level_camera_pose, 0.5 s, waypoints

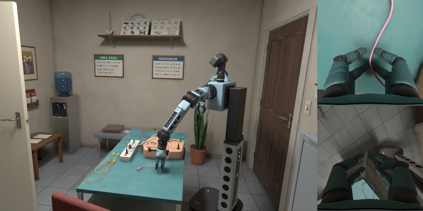R 482 502 2211, 8 99 7, 78 -2 -62, 24, tips 18 -20 131, 19 20 131, -19 20 131, -19 -20 131. L 21 666 1266, -10 99 1, 2 -1 100, 17, tips 19 17 131, 19 -17 131, -19 -5 128, -19 5 128. Base. Camera 693, 0 19 98, 100 -2 0
R621625803508599507578498438024t500500500i500500500m500500500r500500500 L505667566490599501502499600017t500500500i500500500m500500500r500500500 B500500500

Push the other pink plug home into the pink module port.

R621625803508599507578498438023 L511667562490599501507499600017m500518489r500482489
